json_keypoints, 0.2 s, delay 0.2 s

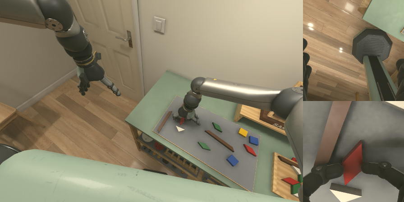R 505 -119 24, 1 0 -100, 9 -100 0, 23, tips 0 -23 129, 23 96 135, 0 18 130, -23 99 132. L 427 288 321, 0 0 -100, 0 -100 0, 126, tips 0 76 145, 23 -74 147, 0 -74 147, -23 -74 147. Base. Camera 127 13 731, 57 10 -82, 17 -99 0
{"right": {"points": [504.0, -120.0, 144.1, 502.9, -98.2, 24.2, 506.8, -140.8, 24.1], "thumb": [0.0, -22.5, 128.6], "index": [23.0, 96.4, 134.6], "middle": [0.0, 17.9, 130.1], "ring": [-23.0, 99.1, 132.0]}, "left": {"points": [427.0, 288.4, 440.6, 426.7, 215.2, 320.7, 426.7, 361.3, 320.5], "thumb": [0.0, 75.7, 144.9], "index": [23.0, -74.1, 146.5], "middle": [0.0, -74.1, 146.5], "ring": [-23.0, -74.1, 146.5]}, "base": [0.0, 0.0, 0.000]}

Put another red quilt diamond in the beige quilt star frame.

{"right": {"points": [502.9, -122.1, 167.0, 502.7, -107.6, 47.1, 505.1, -135.3, 47.0], "thumb": [0.0, -19.4, 126.9], "index": [23.0, 86.1, 140.7], "middle": [0.0, 13.1, 128.4], "ring": [-23.0, 89.1, 139.6]}, "left": {"points": [426.9, 288.5, 440.6, 426.8, 215.4, 320.6, 426.7, 361.5, 320.6]}}
